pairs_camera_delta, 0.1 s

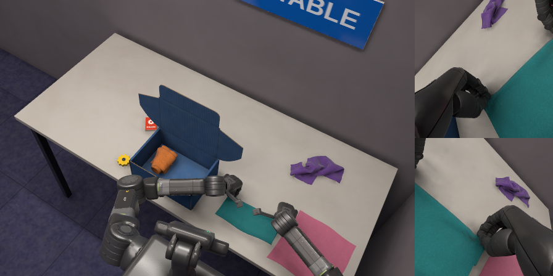R 278 322 1602, -4 59 81, 37 -74 56, 0, tips 16 52 119, 22 57 125, 4 56 124, -12 55 122, -28 56 109. L 100 234 1657, -4 59 81, -67 58 -46, 0, tips 15 -52 120, 22 -57 126, 4 -54 124, -12 -53 122, -28 -54 109. Base. Camera 2297, 4 -59 -81

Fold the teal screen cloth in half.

R: position x=+1 y=-3 z=-4 grip=+10 thumb thumb_x=-1 thumb_y=-20 thumb_z=+5 index index_x=-1 index_y=+3 index_z=+0 middle middle_x=+0 middle_y=+6 middle_z=+1 ring ring_x=+0 ring_y=+7 ring_z=+0 little little_x=+0 little_y=+7 little_z=+0 | L: position x=+0 y=-3 z=-3 grip=+8 thumb thumb_x=+0 thumb_y=+19 thumb_z=+5 index index_x=+0 index_y=-4 index_z=-1 middle middle_x=+0 middle_y=-7 middle_z=+1 ring ring_x=+0 ring_y=-8 ring_z=+1 little little_x=+0 little_y=-6 little_z=+0 | base forward=+0 left=+0 turn_left=+0.0
